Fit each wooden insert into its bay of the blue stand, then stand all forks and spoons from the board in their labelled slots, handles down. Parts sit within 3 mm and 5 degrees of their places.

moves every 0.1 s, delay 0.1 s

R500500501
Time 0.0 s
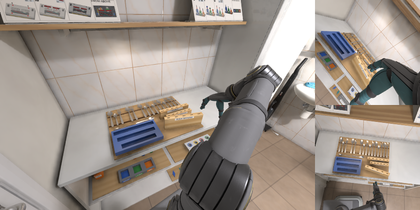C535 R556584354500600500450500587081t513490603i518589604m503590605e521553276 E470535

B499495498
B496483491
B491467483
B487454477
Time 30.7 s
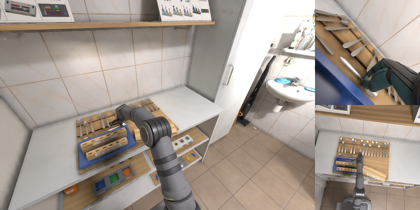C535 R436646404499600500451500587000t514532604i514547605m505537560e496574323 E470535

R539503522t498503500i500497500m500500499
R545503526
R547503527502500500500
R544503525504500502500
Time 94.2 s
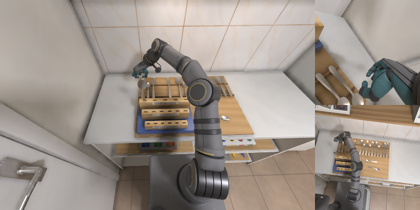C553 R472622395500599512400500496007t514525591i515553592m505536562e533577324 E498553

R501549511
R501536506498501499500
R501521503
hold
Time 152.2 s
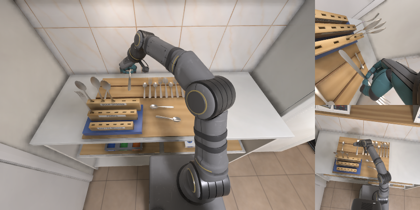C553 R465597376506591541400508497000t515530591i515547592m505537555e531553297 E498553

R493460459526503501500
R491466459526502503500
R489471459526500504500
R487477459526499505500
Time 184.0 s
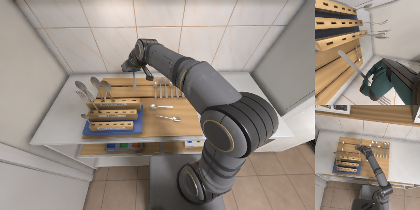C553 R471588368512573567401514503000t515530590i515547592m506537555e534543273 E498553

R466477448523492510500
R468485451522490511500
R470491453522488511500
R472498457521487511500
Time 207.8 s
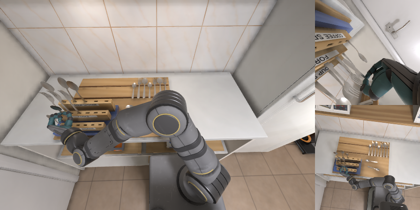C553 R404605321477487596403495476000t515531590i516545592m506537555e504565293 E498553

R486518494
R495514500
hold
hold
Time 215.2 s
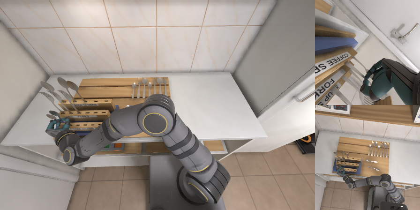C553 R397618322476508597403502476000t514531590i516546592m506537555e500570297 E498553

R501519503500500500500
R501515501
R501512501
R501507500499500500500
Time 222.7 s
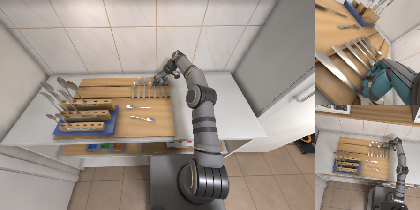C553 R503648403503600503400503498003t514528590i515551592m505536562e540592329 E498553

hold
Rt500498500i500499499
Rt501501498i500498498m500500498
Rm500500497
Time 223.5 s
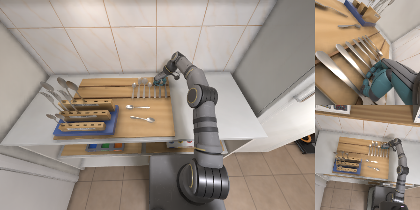C553 R503649402503600503400503497000t515529589i516547591m505537559e541591328 E498553

hold
R500497500m500500498
R500492500501500500500
R497484500503499500500
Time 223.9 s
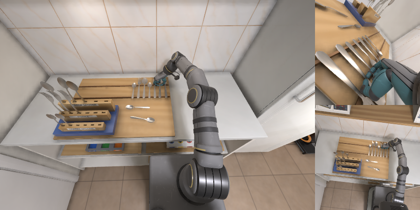C553 R503648402503600503400503497000t514530590i516547591m505537556e541591328 E498553

R491476499506499500500
R478466495512498500500
R464458490518498500500
R455453484523497501500t501503499i501497499m500501499
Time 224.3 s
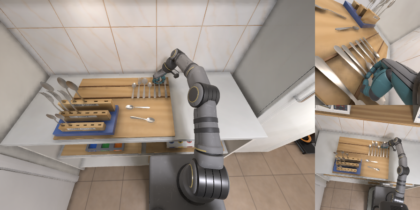C553 R501643402503600508400504497000t514530590i516546591m505537555e541586326 E498553

R450451478525496501500
R449453473525495501500
R449455469525495501500
R450457465525494502500
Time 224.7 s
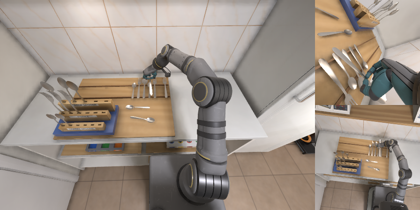C553 R486628398502595532400504494000t515530590i516546592m505538555e539569315 E498553

R451459463526494502500
R451461460525494503500
R451462458525494503500
R452464456525494504500
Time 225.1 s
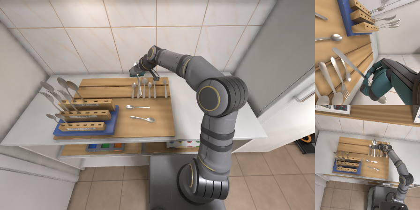C553 R470615388497582557401504489000t515530590i516546592m505538554e537558301 E498553

R452465455525494504500
R452467455525494505500
R451469454525494505500
R451471454525494506500
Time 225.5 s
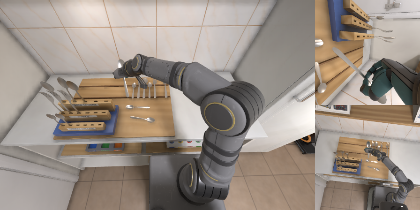C553 R455603375490564576401504484000t515530590i516546592m505538554e535552288 E498553

R451473455524494507500
R451476457524495507500
R452479459524495508500
R453484463525495508500
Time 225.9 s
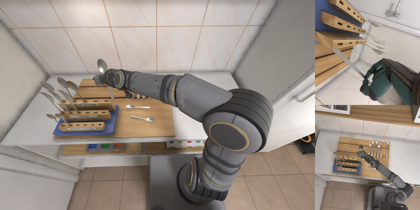C553 R440594361481542589402502479000t515530590i516546592m505538554e534550281 E498553

R457489469524495508500
R466499478523496508500
R475507487520496507500
R486514496514497505500
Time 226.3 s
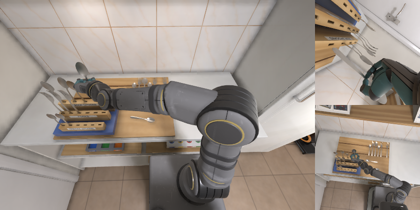C553 R426590351475516595403500474000t515530590i516546592m505538554e531551285 E498553

R493517501e495512528
R498514503e497509519
Re499505511
R501503501
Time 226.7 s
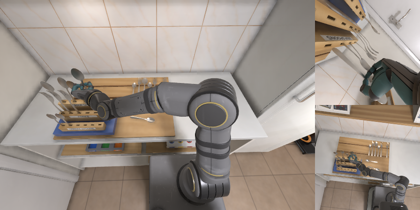C553 R422594350472504596404500472000t515530590i516546592m505538554e529555294 E498553

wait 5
R502499501
hold
hold
hold
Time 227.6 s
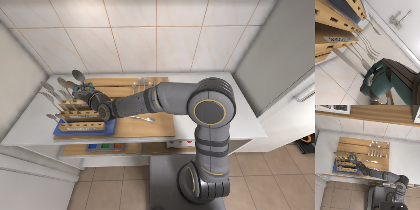C553 R422595350472503596404499472000t515530590i516546592m505538554e529556295 E498553

R501499501500504500500
R501499501501508500500
R501499501501511500500
R501500501501512500500
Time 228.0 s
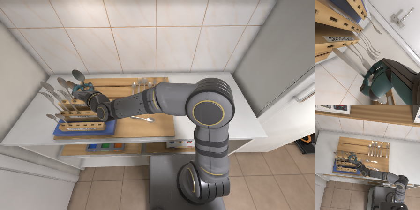C553 R422594351476503597403500476000t515530590i516546592m505538554e528556295 E498553

R502502501500509500500
R501505500
R502506500
R501507500
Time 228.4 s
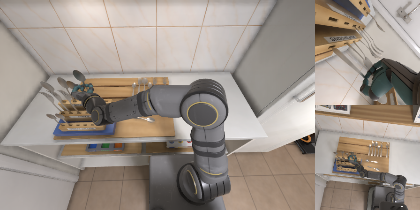C553 R422595351485503599401500485000t515530590i516546592m505538554e525556295 E498553

R501505501
hold
hold
R501500500
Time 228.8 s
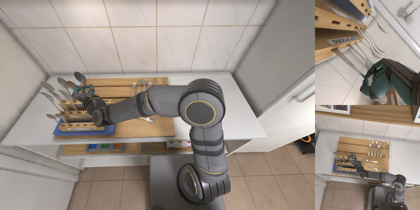C553 R422597351485503599401500485000t515530590i516546592m505538554e524557296 E498553

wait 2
R501511500501500500500
R501521501
R501528501502500500500
R501527501502500501500
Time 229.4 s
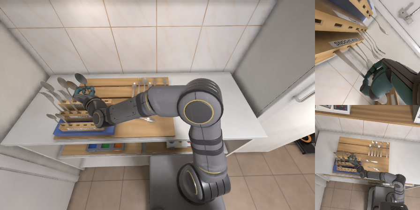C553 R422599351485502599401500485000t515530590i516546592m505538554e523558297 E498553

R501521500
R501514500
R501508500500500500500
R501504501498500500500
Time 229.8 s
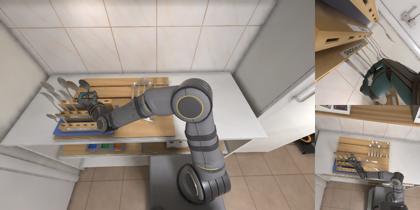C553 R422607351485500599401499485000t515530590i516546592m505538554e521561301 E498553

R501501500e501502503
hold
hold
hold
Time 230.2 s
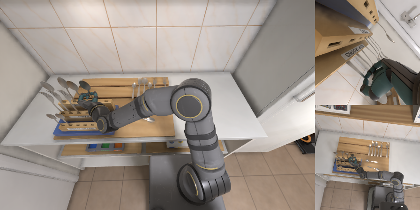C553 R422608351485501599401499485000t515530590i516546592m505538554e521561302 E498553

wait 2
Rt500501500i500499500
Rt500499500i500501500
Rt500498500i500502500
Rt500497500i500502500
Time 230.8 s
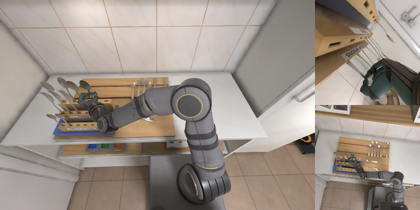C553 R422608351485502599401499485000t514530590i516547592m505538554e521562302 E498553

Rt500497500i500504500
Rt500496500i499506500m500499504
Rt500498500m500499506
Rm500499506
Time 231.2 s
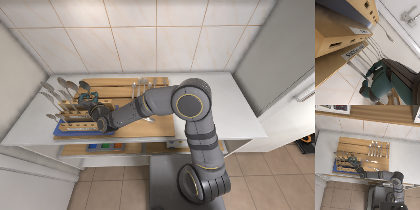C553 R422608351485502599401499485006t514526590i516552592m505537556e521562302 E498553

Ri499501499m500500504
hold
hold
Rm500500501
Ri500499500
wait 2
R501499498
R501499494
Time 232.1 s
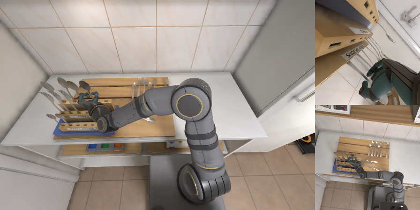C553 R422608351485502599401499485006t514526590i515553591m505536562e521562302 E498553

R502499486
R504500481499500500500
R512502485494501499500
R522505494488501498500
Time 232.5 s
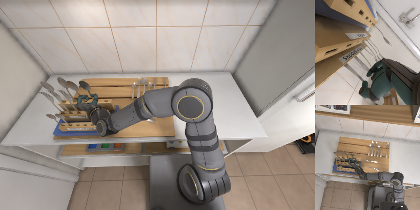C553 R423608347485502599401499485006t514526590i515553591m505536562e521561301 E498553

R533508508481502498500
R540511518477502497500
R543515527474502497500e529485479
R543517532473502497500
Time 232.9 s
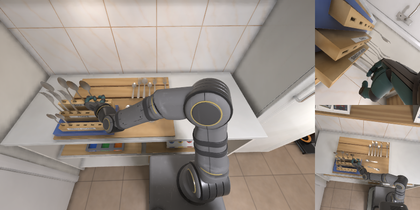C553 R432611349487521597401499487006t514526590i515553591m505536562e527556295 E498553

R543520538472502497500
R542520542472501497500
R542521546472501497500
R543522549472501498500
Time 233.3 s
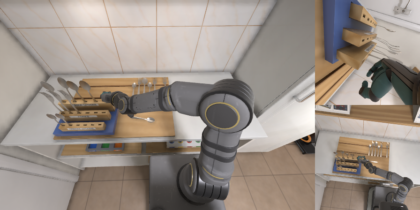C553 R444618360489548587401499489006t514526590i515553591m505536562e534553292 E498553

R543523551472501498500
R544524553473501499500
R545523553473501499500
R547523553473501499500
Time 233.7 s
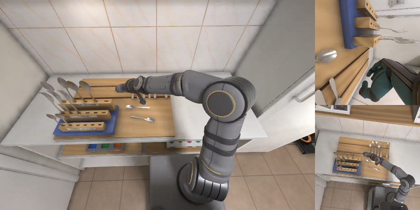C553 R457626375491571570401498490006t514526590i515553591m505536562e539556298 E498553

R550522551472501499500
R553522548472500499500
R555520542472501499500
R557519537473501499500
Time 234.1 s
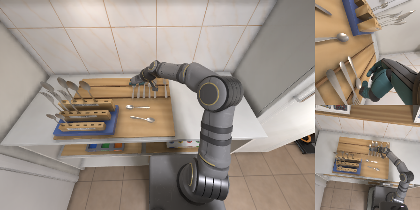C553 R472633390492589546400495492006t514526590i515553591m505536562e540563309 E498553

R556517530473502499500
R553516524473502499500
R543517516475502499500
R531519510479501499500
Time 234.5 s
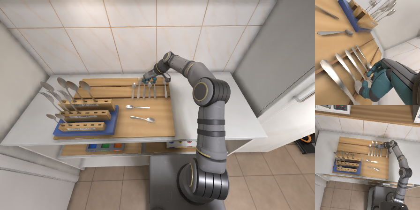C553 R488639398494598519400494495006t514526590i515553591m505536562e542575320 E498553

R518520504486500499500
R510521502492500499500
R504515500
hold
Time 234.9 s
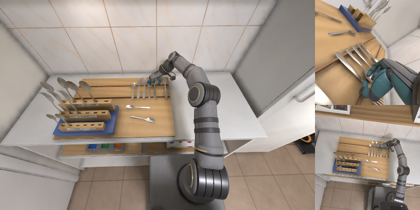C553 R495645399495600503400495496006t514526590i515553591m505536562e541587326 E498553

hold
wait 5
R500500499
hold
hold
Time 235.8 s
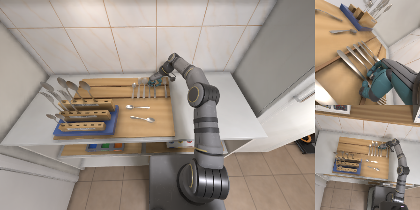C553 R495647399495600503400495497006t514526590i515553591m505536562e541588327 E498553

hold
R500503498t500502500i500498500
R499505497t501504500i501495500
R499505496
Rt500503500i500495500
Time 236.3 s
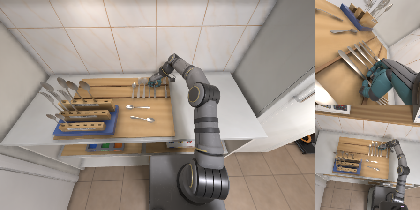C553 R494648399495600503400495497003t515528590i515551592m505536562e541587327 E498553

Rt500502500i500495500
Rt500499500i500499500
Rt501501498i501498498m500500498
Rm500500497
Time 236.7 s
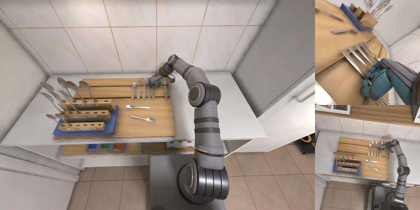C553 R494648398495600503400495497001t514529590i515548592m505536562e541587327 E498553

Rt501504499i501496499
Rm500500497
Ri500497499m500500497
Rt500503499
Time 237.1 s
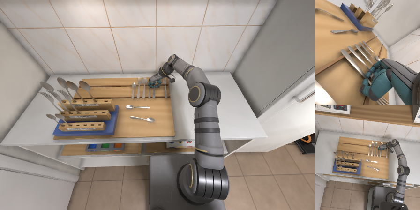C553 R494648398495600503400495497000t515529590i516547592m505536558e541587327 E498553

Rm500500498
R501497500m500501498
R500493500
R498484499503500500500
R494475497506499501500
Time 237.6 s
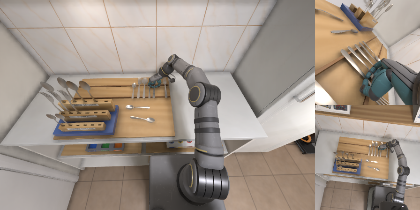C553 R494648398495600503400495497000t515530590i516547591m505537555e541586326 E498553

R483464490513498501500
R471458482519497500500
R459455473523496499500e493444458
R452456466525496498500
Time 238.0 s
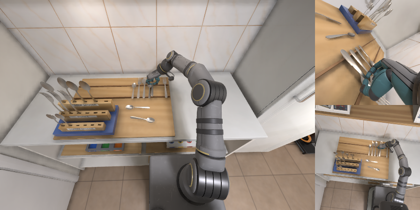C553 R490639396494599513400495495000t515530590i516547591m505537555e542578321 E498553

R449459461526497497500
R448461456527497497500
R449463452527497497500
R450465449527497498500
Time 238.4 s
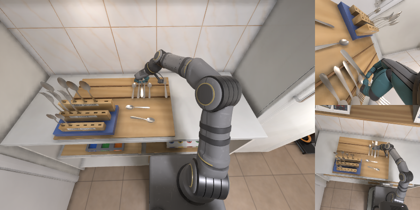C553 R475626387496592539400499490000t515530590i516547591m505537555e538562307 E498553

R452467447527497498500
R453470445527496499500
R455472444527495500500
R457474443526494502500
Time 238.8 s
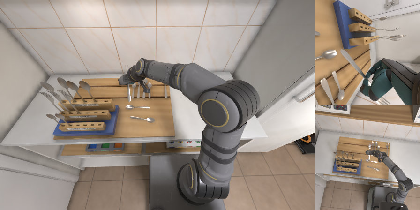C553 R460615372496577564401505488000t515530590i516547591m505537555e534552289 E498553

R460476443526493503500
R463479445525492504500
R466482448524491505500
R468484451523489507500
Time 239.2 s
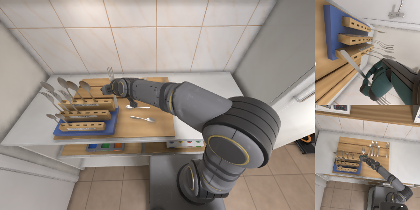C553 R446607355490556582402507483000t515530590i516547591m505537555e532549274 E498553

R471486455522487509500
R473488460521485510500
R475490465520483511500
R476492471519483511500
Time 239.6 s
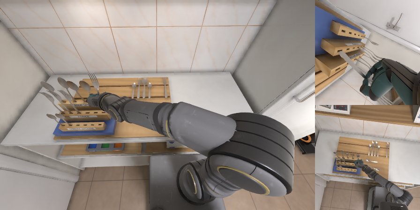C553 R437601341476534591404505473000t515530590i516547591m505537555e532549268 E498553

R477494476518482511500
R479495480517482511500
R480496485517481511500
R481498489516481511500e487505530
